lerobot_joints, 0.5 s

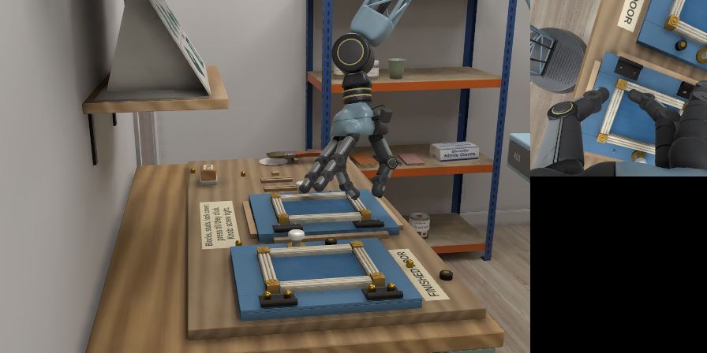R joints 26 22 25 128 17 38 -40, 531 58 95, -7 34 -94, 92 38 7, 31, tips 0 -28 175, 30 123 158, 0 26 178, -30 124 158. Torso joints 529. Base. Camera 743 1292 507, 0 -95 -30, -100 1 -1
{"j1.pos": 26.3, "j2.pos": 21.8, "j3.pos": 25.3, "j4.pos": 128.2, "j5.pos": 17.3, "j6.pos": 38.0, "j7.pos": -39.7, "grip.pos": 21, "thumb_x.pos": 0.0, "thumb_y.pos": -28.4, "thumb_z.pos": 175.4, "index_x.pos": 30.3, "index_y.pos": 123.2, "index_z.pos": 158.4, "middle_x.pos": 0.0, "middle_y.pos": 26.3, "middle_z.pos": 177.7, "ring_x.pos": -30.3, "ring_y.pos": 123.6, "ring_z.pos": 157.9, "t1.pos": 528.9, "forward.pos": 0.0, "left.pos": 0.0, "turn_left.pos": 0.0}

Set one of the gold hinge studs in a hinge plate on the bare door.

{"j1.pos": 26.4, "j2.pos": 22.0, "j3.pos": 25.7, "j4.pos": 128.0, "j5.pos": 17.2, "j6.pos": 38.6, "j7.pos": -40.4, "grip.pos": 21, "thumb_x.pos": 0.0, "thumb_y.pos": -28.6, "thumb_z.pos": 175.4, "index_x.pos": 30.3, "index_y.pos": 125.2, "index_z.pos": 156.4, "middle_x.pos": 0.0, "middle_y.pos": 25.9, "middle_z.pos": 177.6, "ring_x.pos": -30.3, "ring_y.pos": 124.3, "ring_z.pos": 157.3, "t1.pos": 529.0, "forward.pos": 0.0, "left.pos": 0.0, "turn_left.pos": 0.0}
